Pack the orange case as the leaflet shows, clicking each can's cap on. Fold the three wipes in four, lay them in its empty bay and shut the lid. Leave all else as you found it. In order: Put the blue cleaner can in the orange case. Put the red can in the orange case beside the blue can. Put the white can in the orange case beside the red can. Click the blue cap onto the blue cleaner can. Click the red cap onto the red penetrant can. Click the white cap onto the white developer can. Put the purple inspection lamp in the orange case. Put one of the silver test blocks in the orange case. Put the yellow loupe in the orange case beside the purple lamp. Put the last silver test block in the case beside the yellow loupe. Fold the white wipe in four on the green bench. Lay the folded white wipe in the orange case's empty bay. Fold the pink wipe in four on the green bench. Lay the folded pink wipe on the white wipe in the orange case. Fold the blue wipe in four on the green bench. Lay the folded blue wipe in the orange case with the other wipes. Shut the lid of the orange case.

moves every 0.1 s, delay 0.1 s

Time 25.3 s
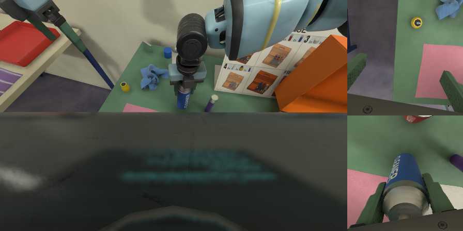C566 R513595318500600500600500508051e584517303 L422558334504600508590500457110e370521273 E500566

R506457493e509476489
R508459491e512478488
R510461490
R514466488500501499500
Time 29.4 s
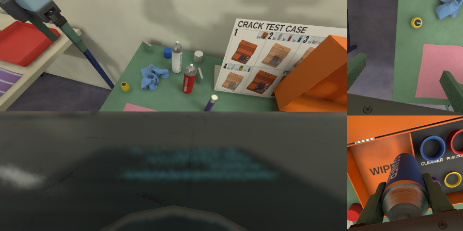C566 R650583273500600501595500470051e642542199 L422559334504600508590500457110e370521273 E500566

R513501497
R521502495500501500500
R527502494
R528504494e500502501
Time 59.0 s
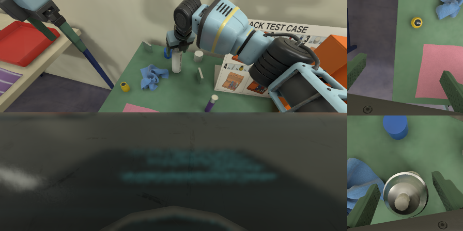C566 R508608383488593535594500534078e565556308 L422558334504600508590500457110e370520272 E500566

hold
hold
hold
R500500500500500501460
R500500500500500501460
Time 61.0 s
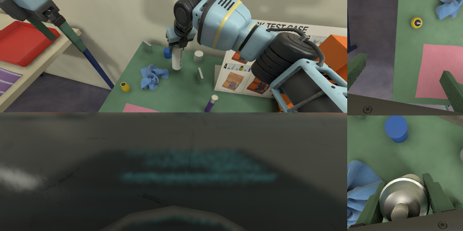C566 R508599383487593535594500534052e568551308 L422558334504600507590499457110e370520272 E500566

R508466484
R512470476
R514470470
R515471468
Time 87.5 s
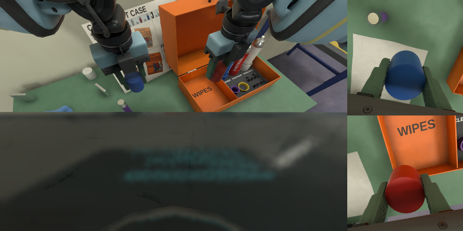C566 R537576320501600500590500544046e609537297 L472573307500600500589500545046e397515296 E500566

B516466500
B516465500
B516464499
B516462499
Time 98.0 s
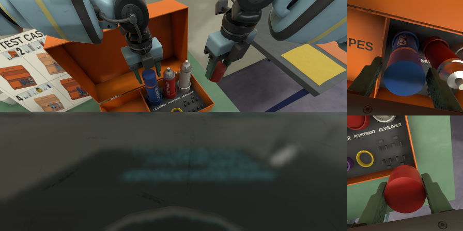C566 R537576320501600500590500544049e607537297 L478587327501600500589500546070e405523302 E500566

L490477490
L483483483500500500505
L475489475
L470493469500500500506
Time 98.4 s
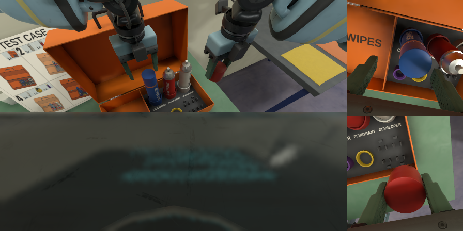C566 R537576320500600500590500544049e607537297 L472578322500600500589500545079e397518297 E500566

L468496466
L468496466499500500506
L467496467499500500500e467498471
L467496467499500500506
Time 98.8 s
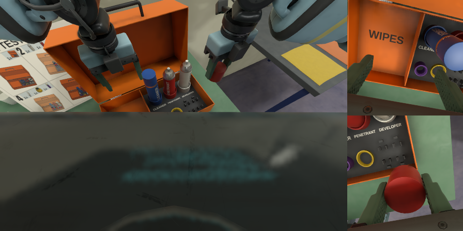C566 R537576320501600500590500544049e607537297 L459576307500600500589500545091e382518286 E500566

L468496466
L469496467500500500503
L474497473
L481498481
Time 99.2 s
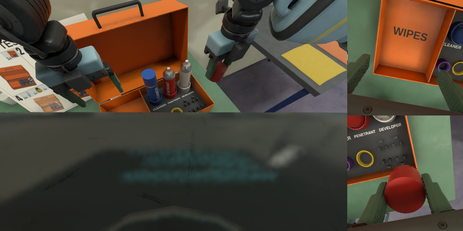C566 R537576320501600500590500544049e607537297 L445574293500600501589499545100e369521271 E500566

L490499491
hold
L500500500
hold
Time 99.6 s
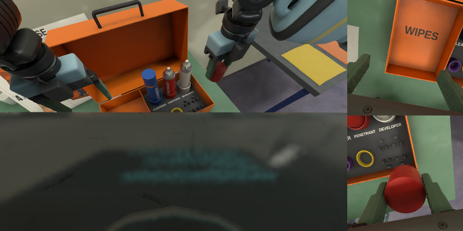C566 R537576320501600500590500544049e607537297 L441574290500600501589500545100e367522268 E500566

R499500500
R492500504
R483500508
R471500513
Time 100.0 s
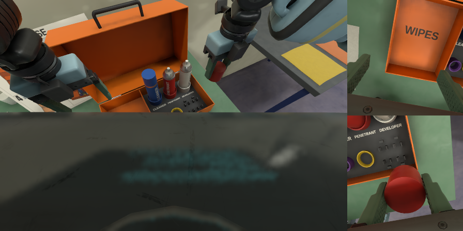C566 R535576321501600500590500544049e604537299 L441574290500600501589500545100e367522268 E500566

R463501517
R460501518500499501500
R460501519
R461501518
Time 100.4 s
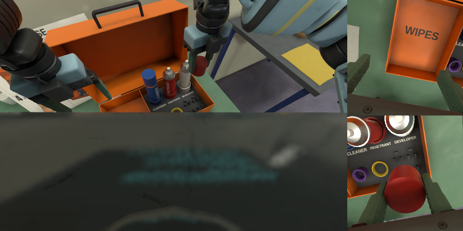C566 R520577329500600499589500545049e588537306 L441574290500600500589500545100e367522268 E500566

R462502517e461495509
R464504515
R468507511
R477508506
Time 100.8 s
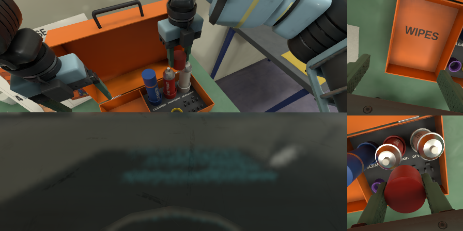C566 R504578336500600499589500545049e572536309 L441574290500600500589500545100e367522268 E500566

R485506503
R493504501
R498502500
R500500500500499500500
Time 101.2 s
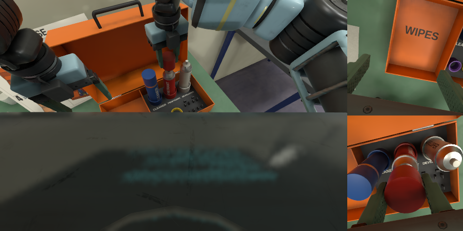C566 R498581337500600500589500545049e568537309 L441574290500600500589500545100e367522268 E500566

hold
R500500500500500500500
R500500500500500500508
R500502500
R500505501
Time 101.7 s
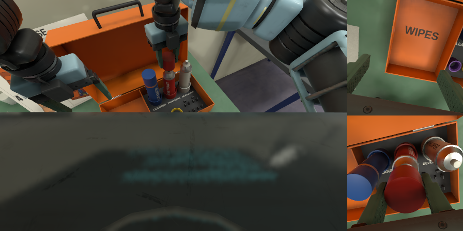C566 R498581337500600500589500546049e568537309 L441574290500600500589500545100e367522268 E500566

R500508501
R500509501
R500510501500501501500
R500510501
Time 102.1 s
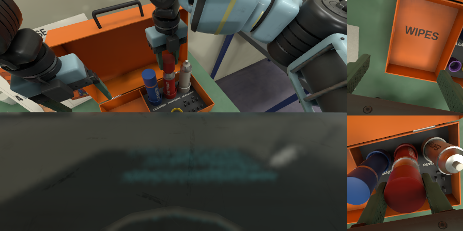C566 R498584338500600500589500546050e568539309 L441574290500600500589500545100e367522268 E500566

R500510501500500500508
R500510500
R500511500
R500510500
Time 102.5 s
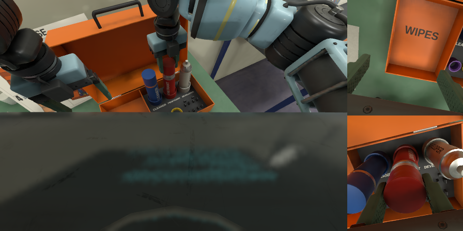C566 R498589338500600500589500545051e568542309 L441574290500600500589500545100e367522268 E500566

R500508500
R500506500500500500508
hold
hold
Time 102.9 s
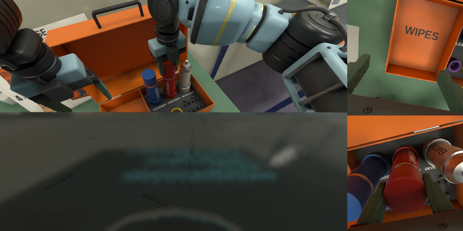C566 R499592338500600500589500545051e568543309 L441574290500600501589500545100e367522268 E500566

R500501500500500500492
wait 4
R500503500
R500504500
R500505500
R500506500
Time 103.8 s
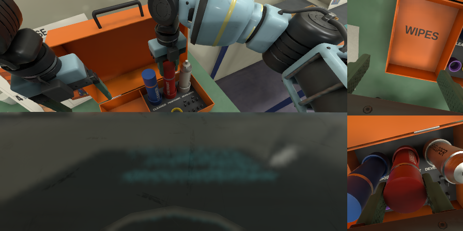C566 R498592338500600500589500545051e568543309 L441574290500600501589500545100e367522268 E500566

R500508500
R500509500
hold
hold
R500506500499500500507
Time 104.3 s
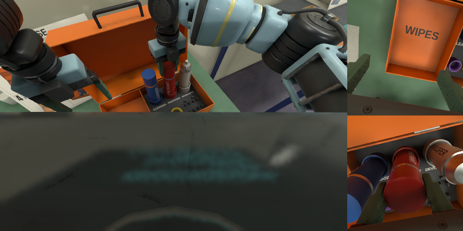C566 R498592338500600501589500545051e568543310 L441574290500600500589500545100e367522269 E500566

R500503500
R500501500
R500498500500500500507
R500496500
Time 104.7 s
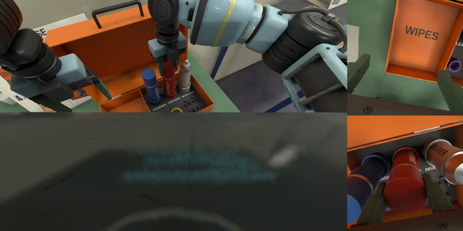C566 R498592338500600500589500545051e568543309 L441574290500600500589500545100e367522268 E500566

R500494500e500493500
hold
R500498500
R500499500
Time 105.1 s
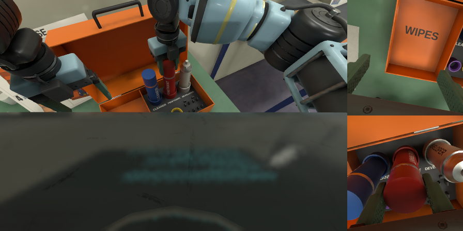C566 R498590338500600500589500545051e568542309 L441574290500600500589500545100e367522268 E500566

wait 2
R500501500
R500503500
R500505500
R500504500
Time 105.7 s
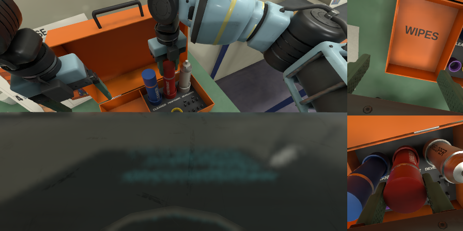C566 R498592338500600500589500545051e568542309 L441574290500600500589500545100e367522268 E500566

hold
hold
R500501500500500500515
hold
hold
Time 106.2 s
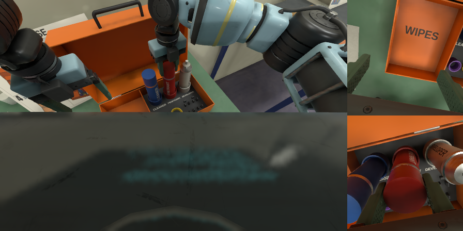C566 R498592338500600500589500545061e568543309 L441574290500600500589500545100e367522268 E500566

hold
hold
hold
R500494500
R500487499
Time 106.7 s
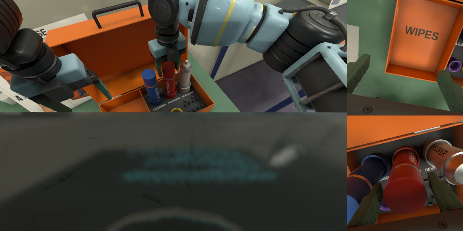C566 R498591338500600500589500545066e568542309 L441574290500600500589500545100e367522268 E500566

R501480498
R504478496500500500506
R510481489
R515488481499500500505
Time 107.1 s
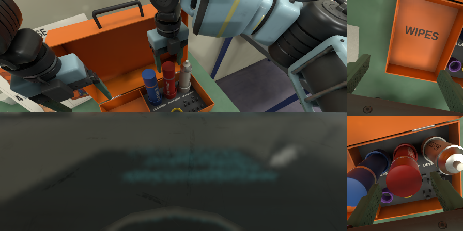C566 R500583336500600500589500545072e571538309 L441574290500600500589500545100e367522268 E500566

R522495474
R526500468500500500505e531500495
R527502466e532500493
R527502466500500499505
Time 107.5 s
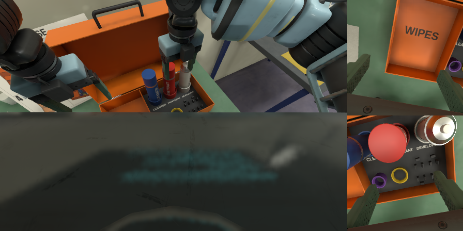C566 R510582323499600500589500545082e583538307 L441574290500600500589500545100e367522268 E500566

R528502465
R527503466499500500503
R522502473
R516502480
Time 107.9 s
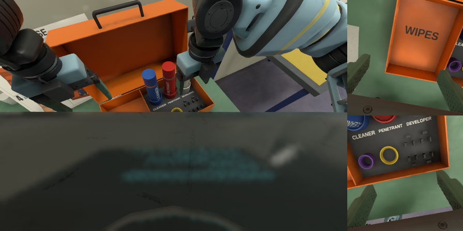C566 R521582309499600500589500545090e595540303 L441574290500600500589500545100e367522268 E500566

R508501490
R502500497
hold
hold
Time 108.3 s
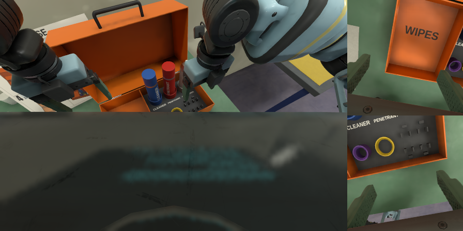C566 R523582306500600500589500545090e598540302 L441574290500600500589500545100e367522268 E500566

hold
B499502500
B498505500
B497508500
B495511500
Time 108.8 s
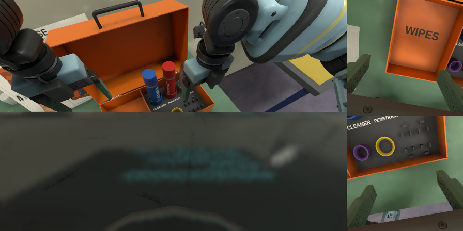C566 R523583306500600500589501545090e597540302 L441574290500600500589500545100e366522268 E500566

B493514500
B492517500
B491520500
B490523500
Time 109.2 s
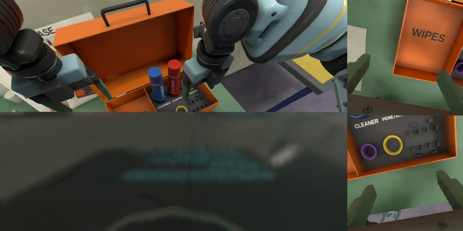C566 R523583306500600500589501545090e596540302 L441574290500600500589500545100e365522268 E500566

B489525500
B488527500
B487530500
B486532500
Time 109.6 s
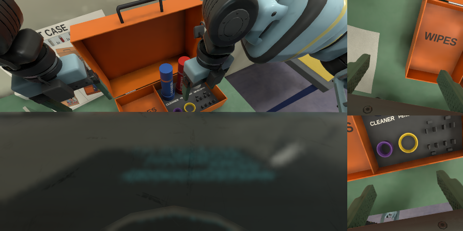C566 R523583306500600500589500545090e597540302 L441574290500600500589500545100e367522268 E500566

B485534500
B484535500
B483537500
B483538500
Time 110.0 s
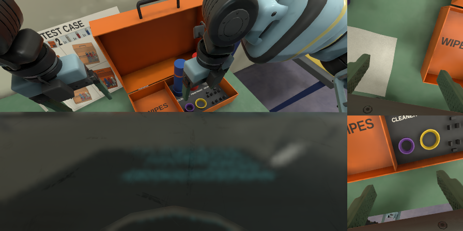C566 R523583306500600500589500545090e597540302 L441574290500600500589500545100e367522268 E500566

L500500500 B483539500
B483539500
B482539500
B482539500
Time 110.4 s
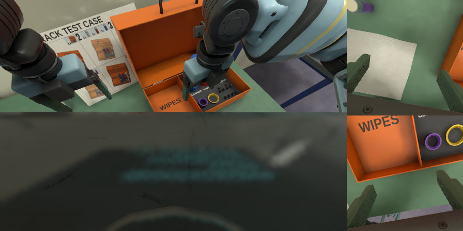C566 R523583306500600500589500545090e595540301 L441574290500600500589500545100e365522267 E500566

B483539500
B483539500
B483538500
B483537500
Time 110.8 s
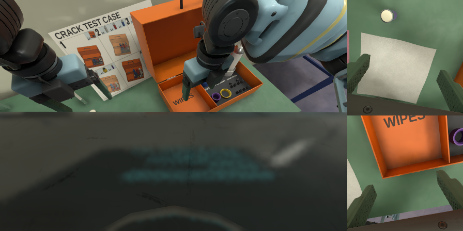C566 R523582306500600500589500545090e597540302 L441574290500600500589500545100e367522268 E500566

B484536500
B485534500
B486532500
B486530500
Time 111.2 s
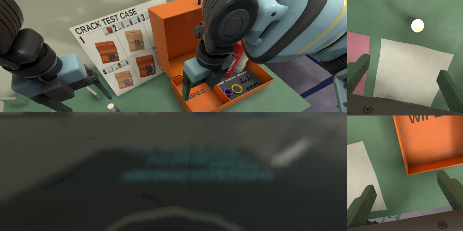C566 R523582306500600500589500545090e596540302 L441574290500600501589500545100e365522268 E500566

B487529500
B488526500
B490523500
B491521500
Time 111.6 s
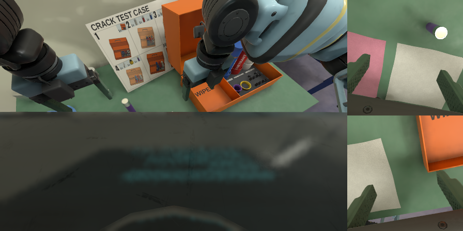C566 R523582306500600500589500545090e598540302 L441574290500600501589500545100e367522269 E500566

B492518500
B493515500
B495512500
B496509500
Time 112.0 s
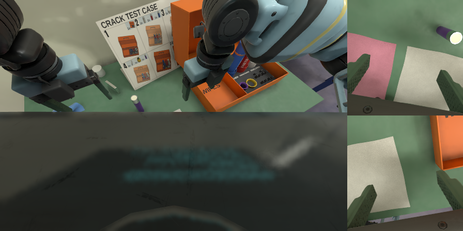C566 R523582306500600500589500545090e597540302 L441574290500600501589500545100e367522268 E500566

B498505500
hold
hold
R496501501 L496502508
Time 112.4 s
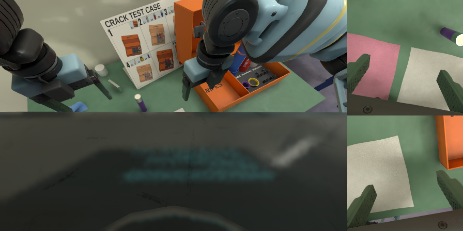C566 R523582306500600500589500545090e598540302 L441574290500600500589500545100e367522268 E500566

R488501501500499500497 L489505517501500500500
R480502501 L481508526501501501500
R476503502500498500500 L477509534502501501503
R475504502 L476510537502501501500
